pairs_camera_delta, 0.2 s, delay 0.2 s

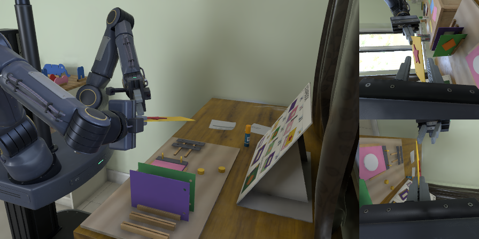R -97 3 781, 34 -8 94, 2 -100 -9, 1. L -122 -41 929, 21 43 -88, 6 89 45, 32. Base. Camera 510, 1 -94 -35

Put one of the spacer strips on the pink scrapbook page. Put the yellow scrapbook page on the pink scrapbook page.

R: position x=+6 y=-6 z=+21 rotation rx=+13.5 ry=-5.0 rz=-1.5 grip=-1 | L: position x=-13 y=-9 z=-6 rotation rx=-6.4 ry=+1.6 rz=+4.8 | base forward=+0 left=+0 turn_left=+0.0
